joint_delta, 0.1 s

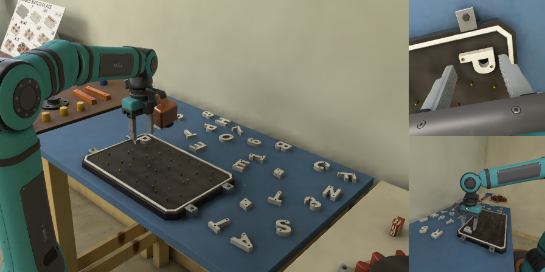R joints -1 -8 113 0 75 114, 566 13 54, 0 0 -100, 93 -38 0, 58. Camera -516 -557 652, 85 29 -44, 34 -94 4

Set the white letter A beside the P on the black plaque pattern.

R535476509500516409500
